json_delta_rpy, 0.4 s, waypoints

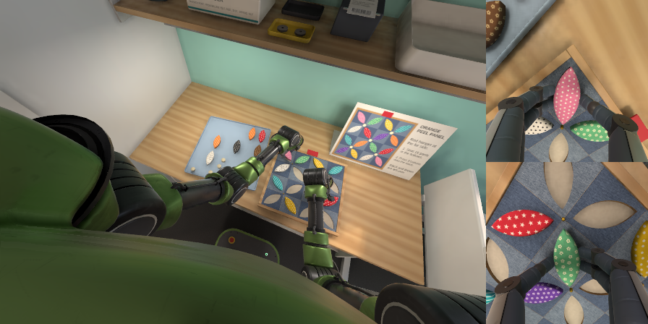R 461 -213 41, -8 -7 -99, -69 72 0, 33, tips 0 -26 145, 12 24 146, -12 24 146. L 646 -33 42, 7 8 -99, 72 -69 0, 33, tips 0 26 145, 12 -24 147, -12 -25 146. Base. Camera 94 21 882, 43 16 -89, 35 -94 0

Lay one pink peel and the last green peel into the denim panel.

{"right": {"position": {"x": 0.9, "y": 1.5, "z": -6.7}, "rotation": {"roll": 0.0, "pitch": -0.1, "yaw": 0.0}, "grip": 0.14, "thumb": {"thumb_x": 0.0, "thumb_y": 12.1, "thumb_z": -3.1}, "index": {"index_x": 0.0, "index_y": -10.0, "index_z": -2.9}, "middle": {"middle_x": 0.0, "middle_y": -11.0, "middle_z": -3.0}}, "left": {"position": {"x": -1.9, "y": -1.7, "z": -6.9}, "rotation": {"roll": 0.0, "pitch": -0.1, "yaw": 0.0}, "grip": 0.14, "thumb": {"thumb_x": 0.0, "thumb_y": -8.2, "thumb_z": -2.1}, "index": {"index_x": 0.0, "index_y": 7.0, "index_z": -2.0}, "middle": {"middle_x": 0.0, "middle_y": 6.9, "middle_z": -1.9}}}
